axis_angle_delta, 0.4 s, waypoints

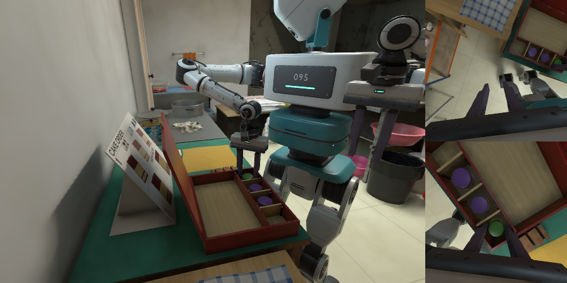R 274 -102 821, 0 0 -100, 31 -95 0, 51. L 270 240 1029, 0 0 -100, 0 -100 0, 40. Base. Camera 854 331 1260, -63 -68 -38, -73 69 -2

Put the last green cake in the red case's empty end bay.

right position: 0.7 -2.4 4.7
left position: 0.2 -5.3 1.3
base: 0.0 0.0 0.0
